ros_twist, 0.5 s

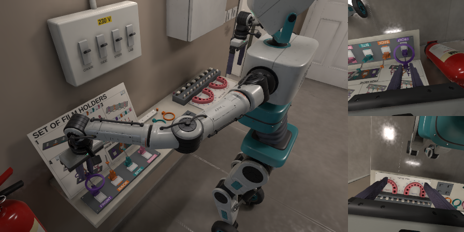R 290 -200 222, 0 0 -100, 0 100 0, 128. L 430 710 121, 22 0 -98, 0 100 0, 25. Base. Camera -111 930 795, 45 -63 -63, -81 -59 2

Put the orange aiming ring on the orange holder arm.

right_twist: {linear: {x: 0.000, y: 0.000, z: 0.000}, angular: {x: 0.00, y: 0.00, z: 0.00}}
right_gripper: {position: 0.128}
left_twist: {linear: {x: 0.001, y: -0.032, z: 0.102}, angular: {x: 0.00, y: 0.00, z: 0.00}}
left_gripper: {position: 0.025}
cmd_vel: {linear: {x: 0.000, y: 0.000}, angular: {z: 0.000}}
